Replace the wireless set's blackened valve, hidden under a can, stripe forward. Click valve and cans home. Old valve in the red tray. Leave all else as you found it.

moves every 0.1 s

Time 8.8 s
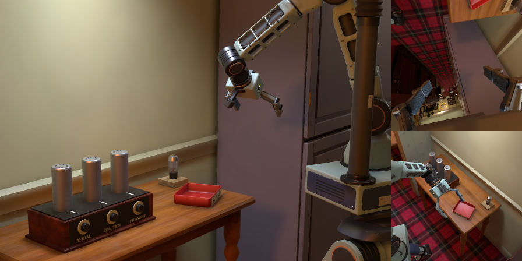C512 R557589739537564567414497550138e600492675

hold
B502502505
B506508517
B512516532
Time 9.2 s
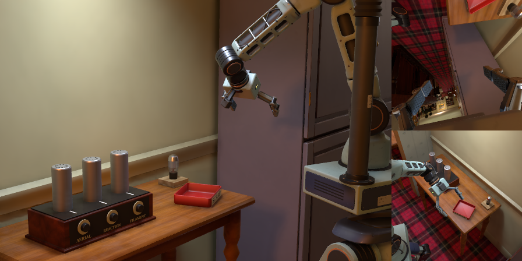C512 R552589737535564568412497547138e598492674

B517524546
B521529557
B523532564
B523533567
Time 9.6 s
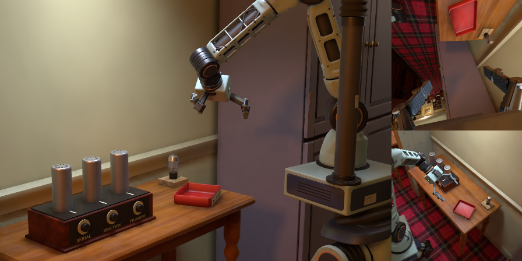C512 R524589724522564573405497531138e582492670

B523533565
B520529558
B516523547
B512516533
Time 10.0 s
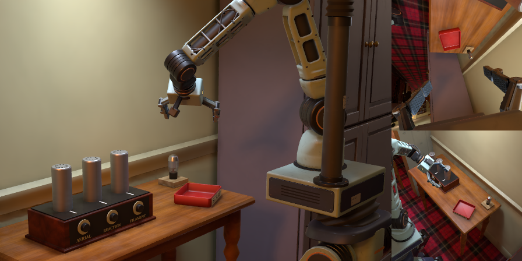C512 R501589707510564576401497515138e566492663

B507508517
hold
hold
hold
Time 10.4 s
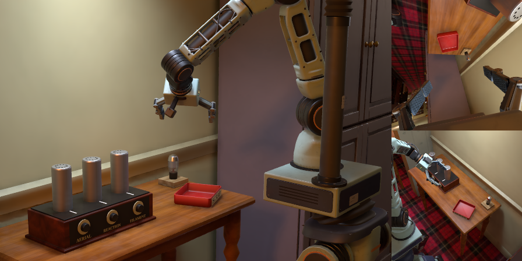C512 R499589705509564576401497514138e563492662

hold
hold
hold
R498501500499502502500
R495502499497505504500
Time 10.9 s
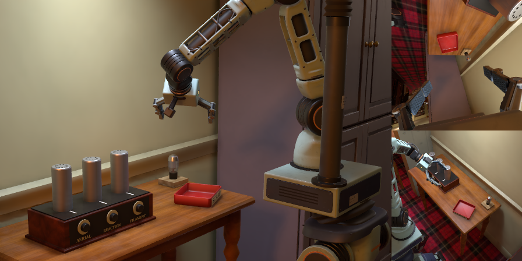C512 R498589705509565575401495516138e563492662

R491504499494508507500
R487505498492511511500
R483507498489514514500
R480508497487517516500
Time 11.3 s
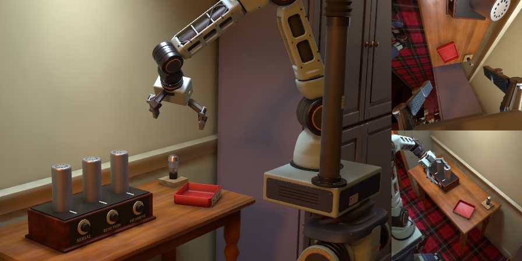C512 R492592704510576564408482536138e561493663

R477509497486520519500
R477509497486521519500
R477509497486521519500
R477508497487522519492
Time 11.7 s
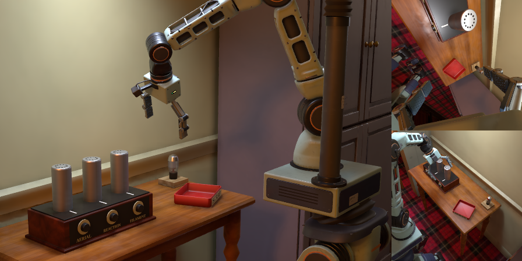C512 R482596702504590544432470567138e558494666

R478508497487523519500
R478508497487523518482
R478508497487523517500
R478508497488523517488
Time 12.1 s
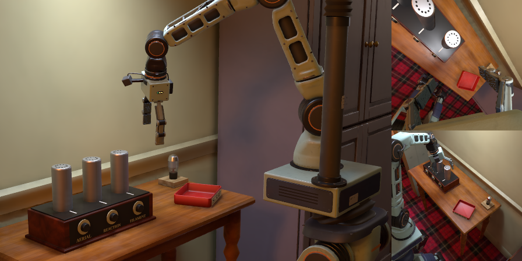C512 R472599701492596526470473591118e556495669

R478508497488523517500
R479508497488524517484
R479507497488523517500
R481506497489521515489
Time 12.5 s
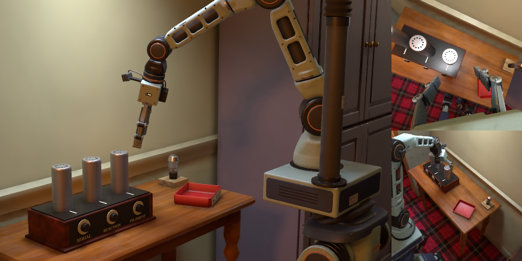C512 R463603700476596515510487599097e556495671

R485505498491518512500
R487504498493514510497
R491503499496509507500
R495502499497506504500
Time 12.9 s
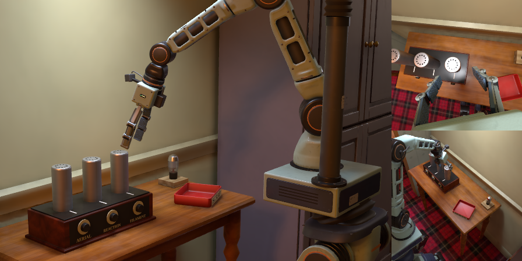C512 R458605699466593512530499595090e555495671

R498501499498503502500
hold
hold
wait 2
R496505499
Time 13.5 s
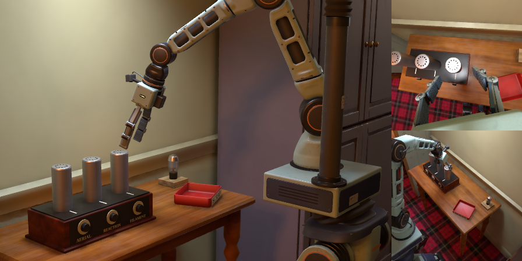C512 R458605699465593511531500595090e555495672

R491511498500500500491
R485519499
R482524502501500500486
R482527505
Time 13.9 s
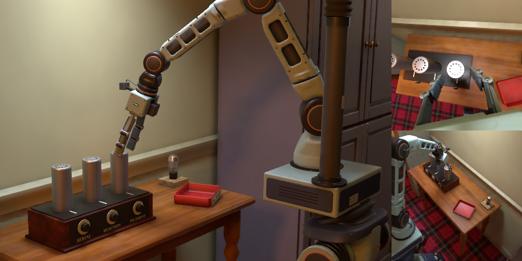C512 R452612699466593512531500595076e547499672

R486526504500499501490
R491522503
R496515502500500500500
R499507500
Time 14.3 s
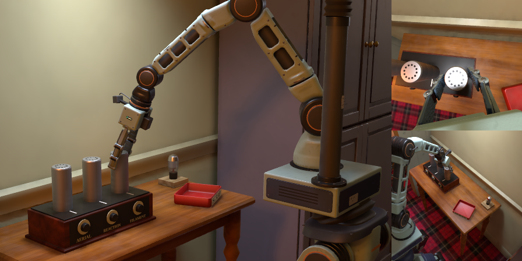C512 R447622700465593511531500595066e540504674

hold
hold
R500500500500500500477
hold
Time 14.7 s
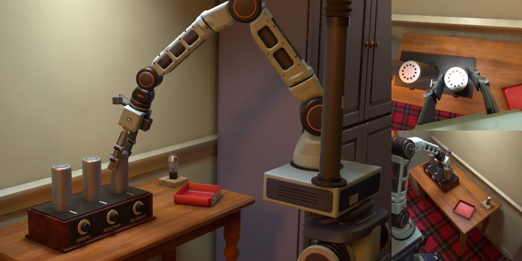C512 R447622700465593511531500595063e540504674

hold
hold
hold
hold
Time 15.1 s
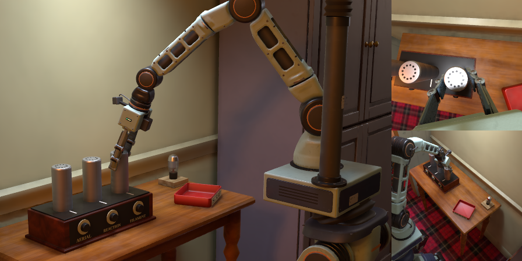C512 R447622700466593512531500595053e540504674

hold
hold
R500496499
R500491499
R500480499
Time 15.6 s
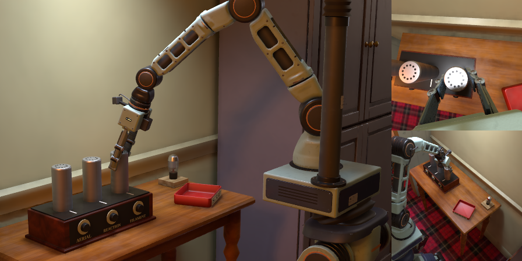C512 R447621700465593511531500595053e540504674

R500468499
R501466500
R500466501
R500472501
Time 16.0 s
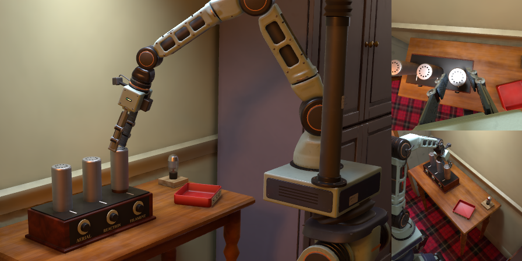C512 R447605700465593511531500595051e547500673

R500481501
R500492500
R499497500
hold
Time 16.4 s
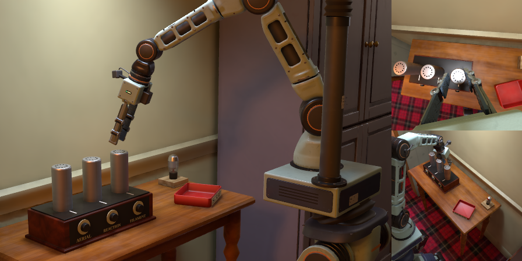C512 R447602700465593511531500595043e549498673

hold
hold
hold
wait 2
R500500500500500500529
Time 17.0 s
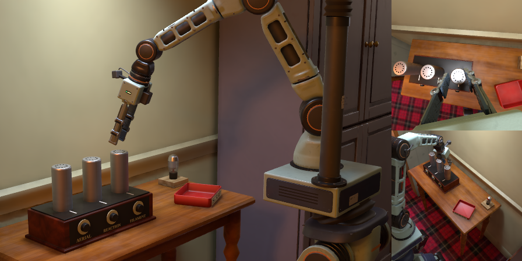C512 R447602700465593511531500595043e548499673

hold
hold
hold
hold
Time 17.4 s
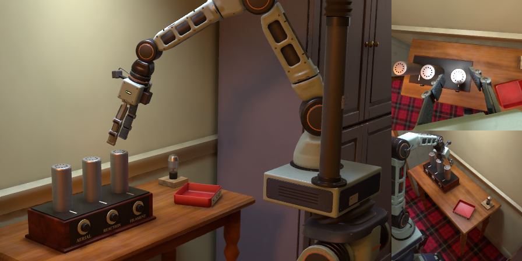C512 R447602700465593511531500595072e548499673

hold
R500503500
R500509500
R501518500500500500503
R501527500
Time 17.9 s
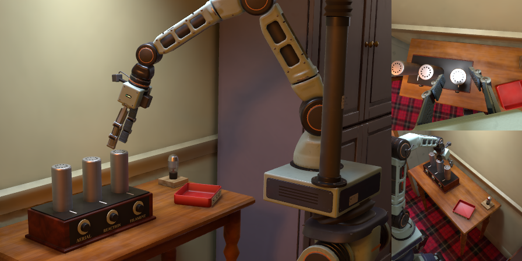C512 R447606700466593511531500595073e547499673

R501532500500500500503
R500532500
R500527500500500500490
R500519501
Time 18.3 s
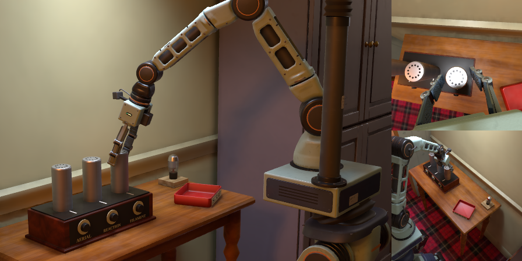C512 R448619700466593511531500595075e541503674

R500511501
hold
hold
R500500500500500500477
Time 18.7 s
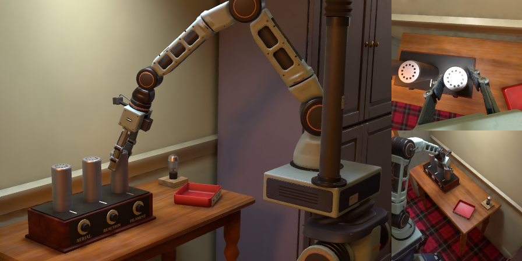C512 R448622700466593511531500595066e540504674

hold
hold
hold
hold
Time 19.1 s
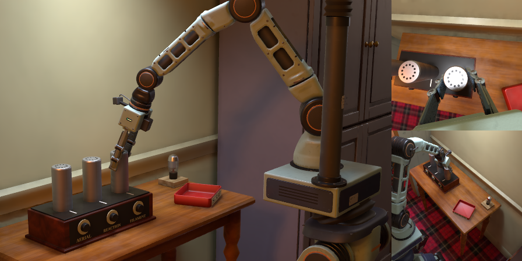C512 R448622700466593511531500595054e540504674

hold
hold
hold
R500494500
R500486500
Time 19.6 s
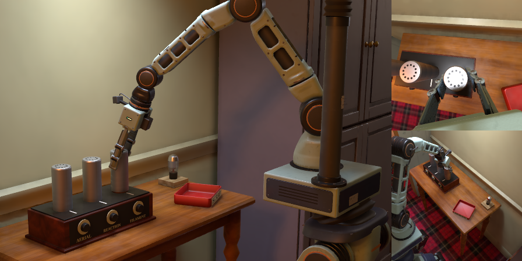C512 R448621700466593511531500595053e540504674

R500477500
R500470500
R500467500
R500468500
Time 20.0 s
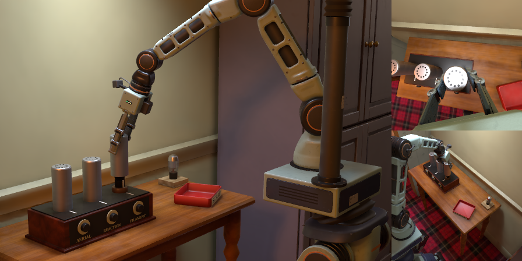C512 R448608700466593511531500595053e546500673

R500477500
R500485499
R499493500
hold
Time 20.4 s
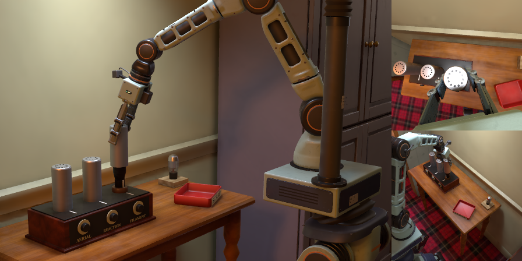C512 R447602700466593511531500595053e549498673

R500501500
hold
hold
hold
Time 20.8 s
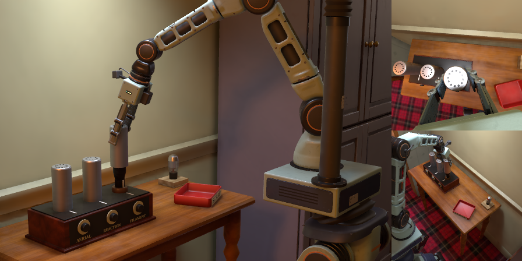C512 R448602700466593511531500595053e549499673

R500492500
R500483500
R503476498
R507476494
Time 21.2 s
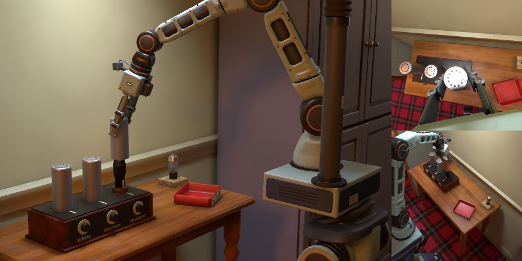C512 R448595700465593511531500595053e551497673

R515486487
R524500480
R532509473
R537512468
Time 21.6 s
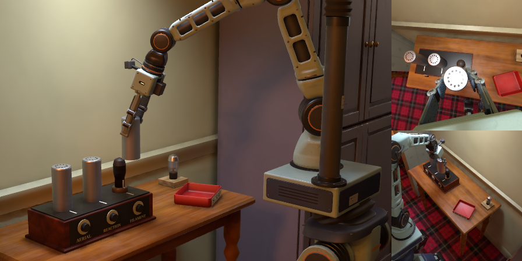C512 R460595690465593512531499595053e561493669

R538516467
R535522470
R527533477
R519542483
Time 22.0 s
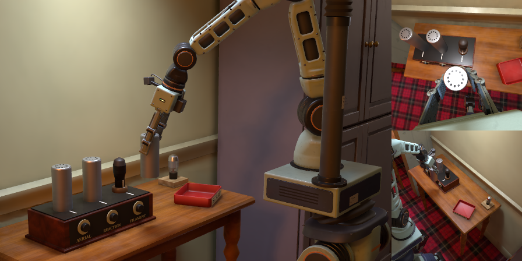C512 R474606678465593512531499595053e570490666

R510548491
R504552496
R501552500
R500551500
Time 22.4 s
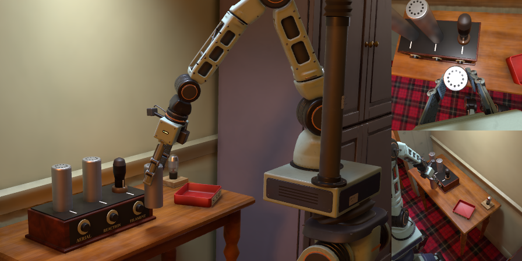C512 R475629677466593512531499595053e557494664

R500545500
R500536500
R500526500
R500516500
